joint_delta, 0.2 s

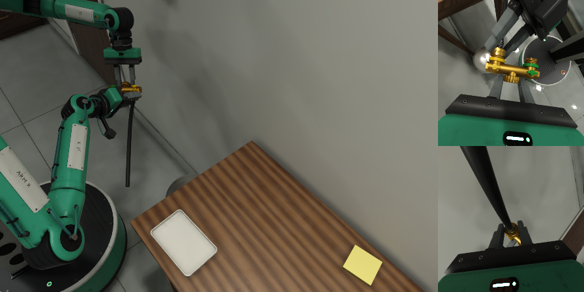R joints 0 39 -46 130 -23 -56 -1, 477 -145 128, 87 20 -45, -49 43 -76, 30. L joints 55 15 -73 91 -100 83 -61, 491 -71 129, -29 -34 -90, -77 64 0, 33. Torso joints 705. Camera 183 -947 891, 39 48 -78, 77 -63 0

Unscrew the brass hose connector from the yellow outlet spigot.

R450462482445207546504487 L498501501501496494505484
